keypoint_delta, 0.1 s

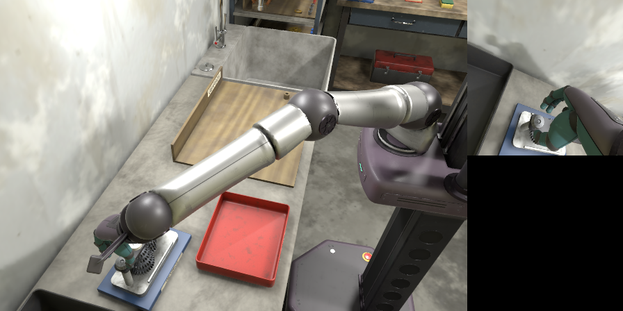R -234 691 425, 0 100 0, -83 0 56, 42, tips 15 18 124, 23 75 126, 6 75 125, -10 41 66, -21 39 59. Base. Camera 1697, 1 68 73, 100 -1 0

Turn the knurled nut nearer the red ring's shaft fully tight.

R501501500491501518508501485t500508499i500495499m500496499r500500499l500500498 B500500500
